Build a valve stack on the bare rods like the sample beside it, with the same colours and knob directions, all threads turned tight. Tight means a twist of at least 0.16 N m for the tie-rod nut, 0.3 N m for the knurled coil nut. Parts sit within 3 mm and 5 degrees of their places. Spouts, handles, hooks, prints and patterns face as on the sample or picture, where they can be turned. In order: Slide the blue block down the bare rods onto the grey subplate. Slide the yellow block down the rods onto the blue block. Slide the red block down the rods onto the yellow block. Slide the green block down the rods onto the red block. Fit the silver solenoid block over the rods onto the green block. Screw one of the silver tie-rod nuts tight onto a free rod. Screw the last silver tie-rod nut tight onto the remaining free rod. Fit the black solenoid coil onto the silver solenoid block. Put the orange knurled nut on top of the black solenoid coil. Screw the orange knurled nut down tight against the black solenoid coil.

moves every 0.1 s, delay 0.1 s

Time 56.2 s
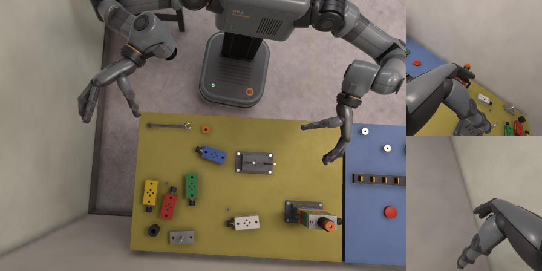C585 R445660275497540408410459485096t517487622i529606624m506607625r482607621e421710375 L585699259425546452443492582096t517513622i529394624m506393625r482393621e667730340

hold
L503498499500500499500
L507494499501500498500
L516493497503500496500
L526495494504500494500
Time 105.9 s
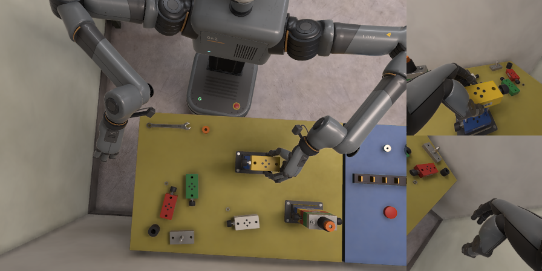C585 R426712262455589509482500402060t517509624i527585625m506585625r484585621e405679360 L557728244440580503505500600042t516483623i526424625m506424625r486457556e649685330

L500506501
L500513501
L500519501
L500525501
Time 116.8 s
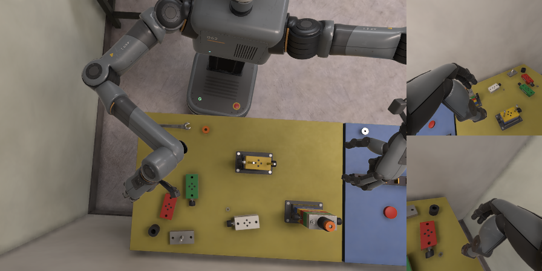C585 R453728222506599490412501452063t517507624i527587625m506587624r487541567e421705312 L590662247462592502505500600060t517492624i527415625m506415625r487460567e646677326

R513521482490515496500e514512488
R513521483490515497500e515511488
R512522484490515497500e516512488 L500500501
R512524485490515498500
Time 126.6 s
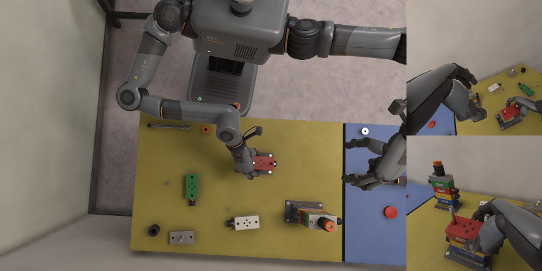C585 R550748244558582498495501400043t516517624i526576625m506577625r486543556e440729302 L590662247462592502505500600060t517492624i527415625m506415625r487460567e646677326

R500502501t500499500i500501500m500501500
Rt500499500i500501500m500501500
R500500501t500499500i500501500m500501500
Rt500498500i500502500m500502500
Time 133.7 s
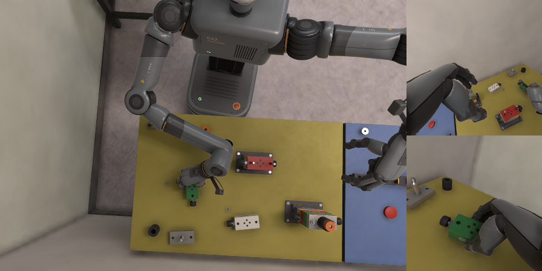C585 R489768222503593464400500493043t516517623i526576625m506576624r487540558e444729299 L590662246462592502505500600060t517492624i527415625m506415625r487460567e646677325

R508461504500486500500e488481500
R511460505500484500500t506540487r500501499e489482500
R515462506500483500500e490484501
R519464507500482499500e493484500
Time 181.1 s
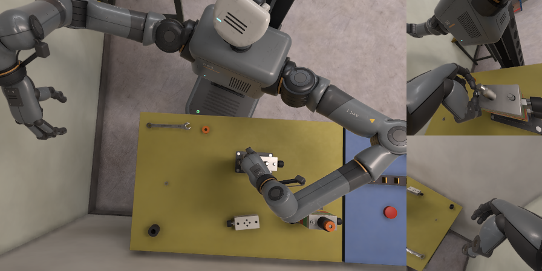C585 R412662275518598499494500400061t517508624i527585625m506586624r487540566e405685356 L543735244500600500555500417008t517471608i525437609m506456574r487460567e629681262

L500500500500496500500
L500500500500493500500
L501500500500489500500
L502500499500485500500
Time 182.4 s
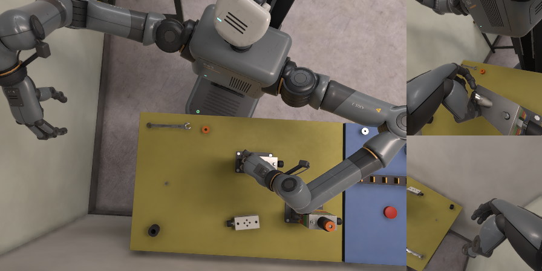C585 R413662275518598499494500400061t517508624i527585625m506586624r487540566e405685356 L544735244500600500583500444007t517471608i525437609m506456574r487460567e636682271

Lt500496500i500505500
hold
Lt500502500i500501500
L501500499t501499498i500504497r500500499
Lm500500499r500500498
Lt500497499i499505498m500500498r500500498
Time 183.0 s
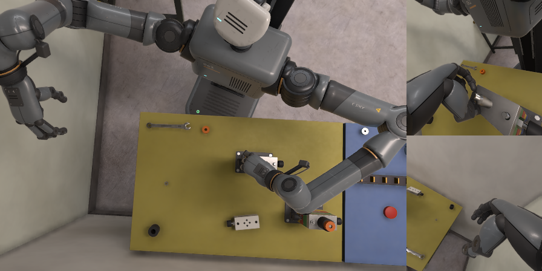C585 R413662275518598498494500400061t517508624i527585625m506586624r487540566e405685356 L544735244500600500582500443001t518467607i525441609m506456574r487460566e636682271

Lt500497499i500506498r500500498
Lm500500498
Lt500496499i499507497m500500498r500500498
Lt500495498i499507496
hold
Lt501494497i499508495m500500499r500499499
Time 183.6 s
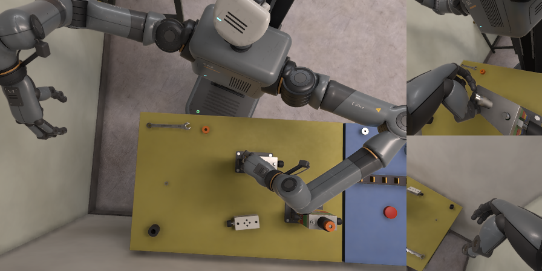C585 R413662275518598498494500400061t517508624i527585625m506586624r487540566e405685356 L544735244500600500582500443001t517466607i525442609m506456571r487460563e636682271

Li499509495
Lt501493497m500500499
Lt501492497i499510494m500500499r500500499
hold
Lt501491496i499511493m500500499
hold
Lt502490496i499512493m500500499r500500499
hold
L501501499500502500500t502489495i499513492m500500499
L500501499500506500500
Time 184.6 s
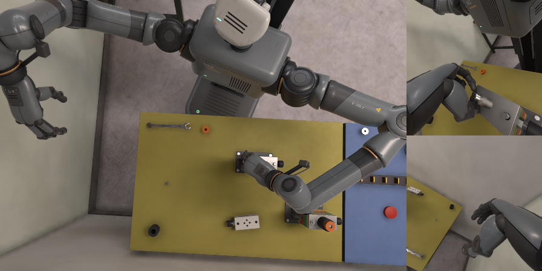C585 R413662275518598498494500400061t517508624i527585625m506586624r487540566e405685356 L544735244500600500582500443000t517466607i525442610m506456568r487459560e636682271

L500501500500511500500t502488494i499515491m500500499r500499499
L500501500500516500500
L500501500500519500500t502486493i499515490m500500499
L500501500500519500500
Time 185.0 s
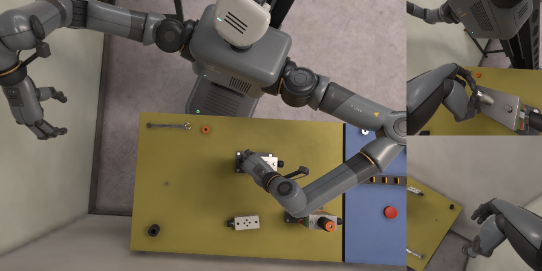C585 R413662275518598498494500400061t517508624i527585625m506586624r487540566e405685356 L544735244500600500570500429001t517466607i525442610m506456567r487458560e634682267

L500501500500519500500t503485492i499516489m500500499r500500499e487494485
L500501500500520500500
L500501501500520500500t503484492i499518488m500500499
L500501501500519500500
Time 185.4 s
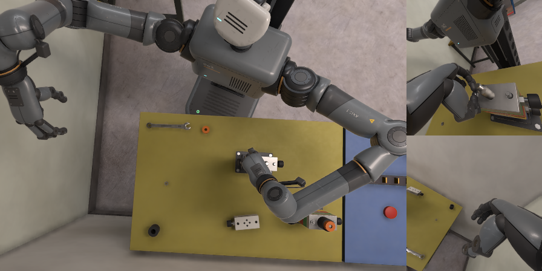C585 R413662275518598498494500400061t517508624i527585625m506586624r487540566e405685356 L544735244500600500546500411001t518466607i525442610m506456566r487458559e628680261

L500501501500519500500t503483491i499518487m500499499r500500499
L500501501500520500500
L500501501500520500500t502482490i498519486
L500501501500519500500
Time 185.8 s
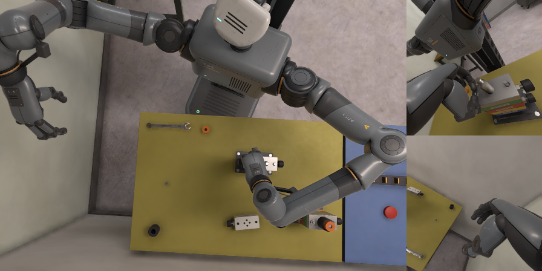C585 R413662275517598498494500400061t517508624i527585625m506586624r487540566e405685356 L544735245500600500519500402001t519466607i525442610m506455565r487458558e623679255

L500501501500517499500t502480489i498520485m500500499
L500501501500514499500
L500501501500510500500t502479488i498521484m500500499r500499499
hold
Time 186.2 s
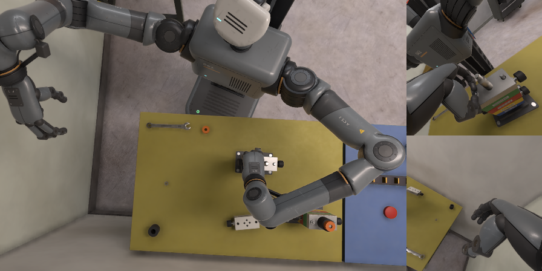C585 R413662275518598498494500400061t517508624i527585625m506586624r487540566e405685356 L544735245500600500497500400002t519467608i525442610m506455564r487458558e618678251

hold
Lt501483491i499517489
Lt500494498i499506497
Lt500501500i500499500
Lt500502500
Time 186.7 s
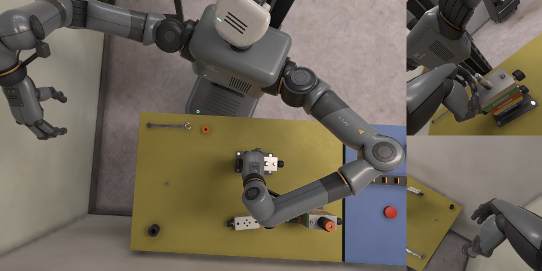C585 R413662275518598498494500400061t517508624i527585625m506586624r487540566e405685356 L544735245500600500495500400002t519467608i525442610m506455564r486457557e618678250

Lt500502500i500497500
Lt500503500i500497500
Lt500503500i500496500
Li500497500m500501503r500501503
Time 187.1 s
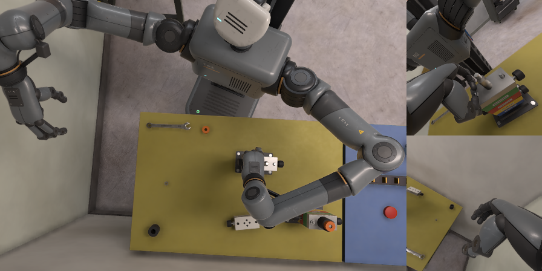C585 R413662275518598499494500400061t517508624i527585625m506586624r487540566e405686356 L544735245500600500494500400006t519470608i525439610m506455564r486457557e617678250

Lt499500500m500501507r500502506
Li500499499m500501507r500502507
Li500500499m500500506r500501505
Lm500500504r500501504
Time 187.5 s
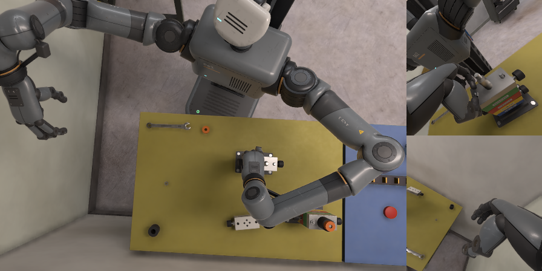C585 R413662275518598498494500400061t517508624i527585625m506586624r487540566e405685356 L544735245500600500494500400008t518471608i525436609m506456571r487459563e617678250

hold
Lt499500500
Lm500500501
L501499500
L501494500
L500486500500501500500t500503500i500497500
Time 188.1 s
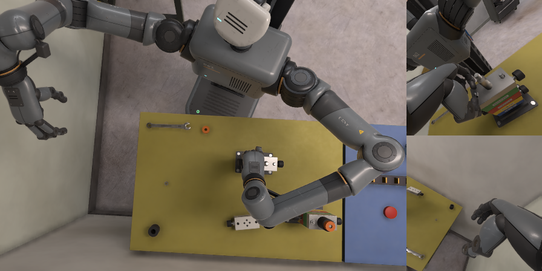C585 R413662275518598499494500400061t517508624i527585625m506586624r487540566e405685356 L544735245500600500494500400007t517470608i525437609m506457575r487460566e618678250

L500478500500504500500
L498473500500506500500e493490500
L487479497500510500500
L476488494500514500500
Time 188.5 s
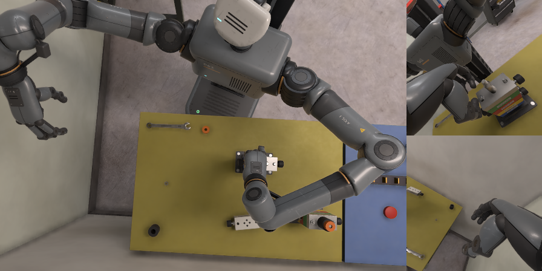C585 R413662275517598498494500400061t517508624i527585625m506586624r487540566e405686356 L544726245500600500489500401011t517473607i526434609m506456575r487460566e617676251

L472497493500516500500
L472502493500518500500
L473505493500519500500
L474505493500519500500
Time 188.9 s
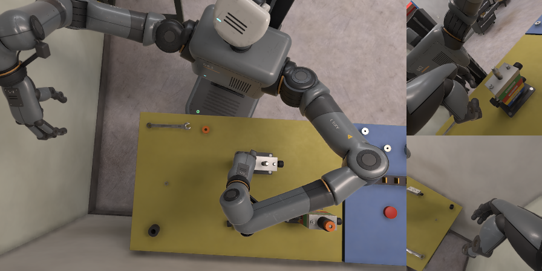C585 R412662275518598499494500400061t517508624i527585625m506586624r487540566e405686356 L533724242500600500466500406011t517473608i526434609m506456575r487460566e602674243

L474506494500519500500
L474507494499519500500
L474508493499519500500e465498495
L474508493500519501500e465494499
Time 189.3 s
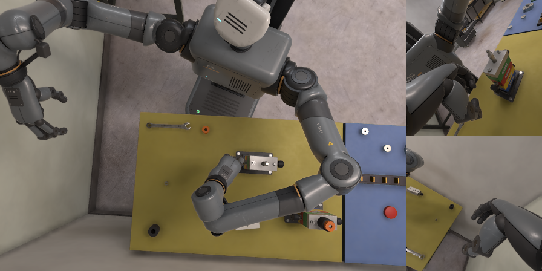C585 R413662275517598499494500400061t517508624i527585625m506586624r487540566e405686356 L521726239501600501440501420011t517473608i526434609m506456575r487460566e586674237

L475508494500519501500e465489503
L475509494499519501500e464486507
L475510494499519500500e464487509
L475510494499518500500e464488511
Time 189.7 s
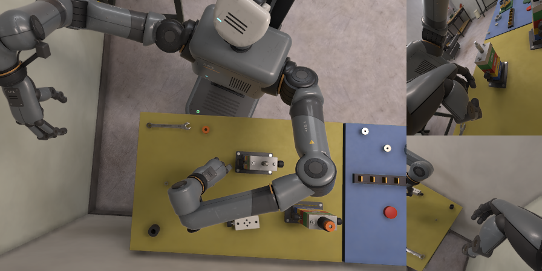C585 R413662275517598499494500400061t517508624i527585625m506586624r487540566e405686356 L510730236500600501420501441011t517473608i526434609m506456575r487460566e569670238

L475511493499518501500e466489513
L476511493500519501500e467492514
L477512494500519500500e470498511
L476512494499519500500
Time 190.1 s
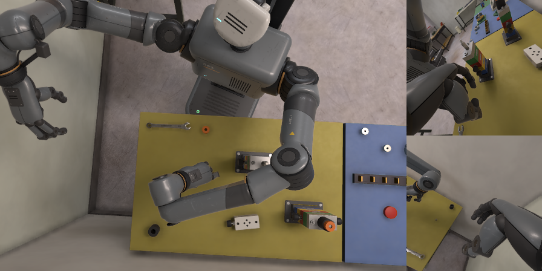C585 R413662275517598499494500400061t517508624i527585625m506586624r487540566e405686356 L498735233500600501406501466011t517473608i526434609m506456575r487460566e554666244

L476513494499519501500
L477514494500519501500
L478515494500519501500
L478516494499519501500
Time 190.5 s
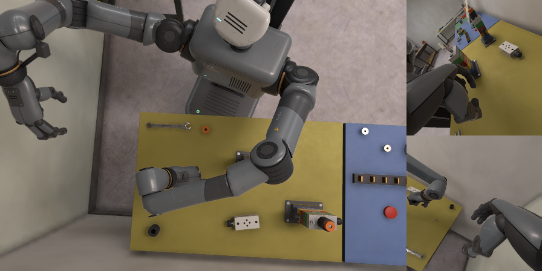C585 R413662275517598499494500400061t517508624i527585625m506586624r487540566e405685356 L488741230500600501400501494012t517473608i526434609m506456575r487460566e543669247

L478516494499519500500
L479517495500519500500
L480518495500519501500
L481519495499519501500
